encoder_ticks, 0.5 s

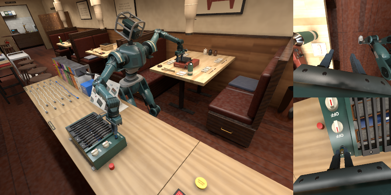R joints 64 60 -54 52 -118 90 77, 494 -612 150, 0 -19 -98, -100 0 0, 13. L joints 50 123 -65 117 104 -72 -18, 223 536 222, -1 1 -100, -26 -97 0, 52. Torso joints 418. Base. Camera 1150 -902 814, -62 57 -54, 71 69 -9
2772,2735,1437,2645,701,3071,2927,13,2613,3447,1310,3381,3232,1226,1841,52,418,0,0,2048

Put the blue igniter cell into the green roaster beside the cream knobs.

2760,2730,1435,2637,702,3055,2927,8,2613,3446,1310,3381,3232,1226,1842,52,418,0,0,2048
